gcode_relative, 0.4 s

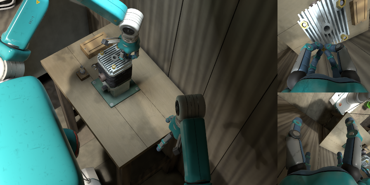R 453 -160 318, 0 0 -100, -1 100 0, 126, tips 0 -73 123, 72 0 123, 0 72 123, -72 0 123. L 472 253 242, 0 12 -99, -49 87 11, 9, tips 0 12 122, 11 0 122, 0 -11 122, -11 0 122. Base. Camera 94 -497 1399, 26 43 -86, 89 -45 4

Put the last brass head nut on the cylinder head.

T1 G91 G1 X-0.3 Y0.0 Z0.1
T2 G91 G1 X-0.5 Y-0.2 Z-1.6 A0.0 B0.0 C0.0 S0.0
T2 M100 (thumb) 0.0 -2.2 -2.0
T2 M100 (index) -1.5 1.0 -1.2
T2 M100 (middle) 0.0 2.8 -1.5
T2 M100 (ring) 2.5 1.0 -1.6
